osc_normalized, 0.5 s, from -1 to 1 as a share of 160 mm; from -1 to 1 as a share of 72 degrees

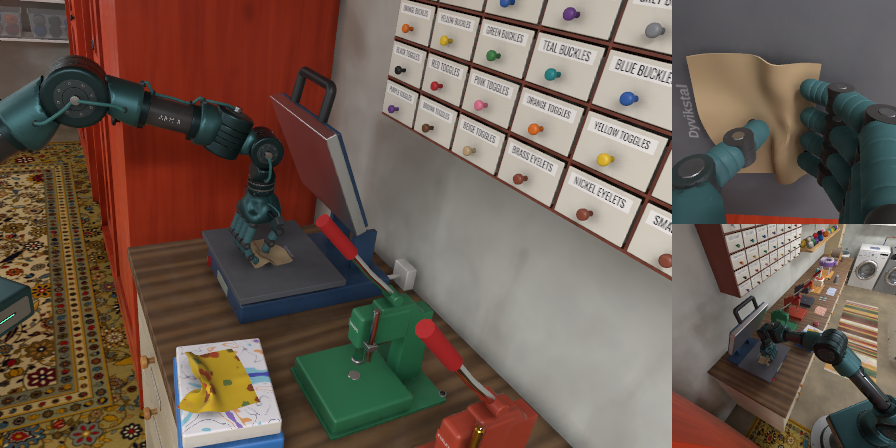R 577 440 105, 0 1 -100, -64 -77 -1, 24, tips 0 -22 144, 35 19 147, 12 20 147, -12 21 147, -35 19 146. Camera 1000 -529 734, -22 86 -46, 94 30 12

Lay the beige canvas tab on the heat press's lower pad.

[-0.009, -0.016, 0.231, 0.065, -0.061, 0.000, 0.58, 0.000, 0.000, 0.000, 0.000, 0.006, -0.002, 0.000, 0.000, 0.000, 0.000, 0.000, 0.000, 0.000, 0.000, 0.000]
